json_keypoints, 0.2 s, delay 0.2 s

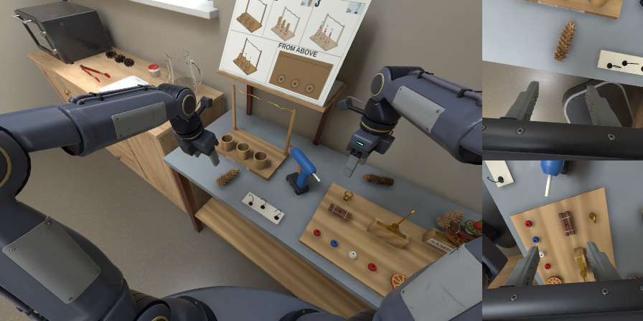R 447 -267 224, -7 -1 -100, 71 -70 -4, 62. L 477 149 188, 20 -14 -97, -46 -89 4, 62. Base. Camera 51 7 650, 67 6 -74, 9 -100 0
{"right": {"points": [456.3, -265.2, 343.4, 418.2, -238.2, 225.6, 476.6, -295.3, 222.0]}, "left": {"points": [453.0, 166.5, 304.5, 457.6, 113.0, 189.6, 495.4, 185.5, 186.6]}, "base": [0.0, 0.0, 0.000]}

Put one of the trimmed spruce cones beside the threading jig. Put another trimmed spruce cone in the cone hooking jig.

{"right": {"points": [472.6, -363.9, 292.8, 423.0, -353.1, 176.6, 498.0, -385.2, 170.4]}, "left": {"points": [478.5, 158.1, 201.4, 483.9, 98.1, 89.8, 537.2, 160.2, 89.0]}}
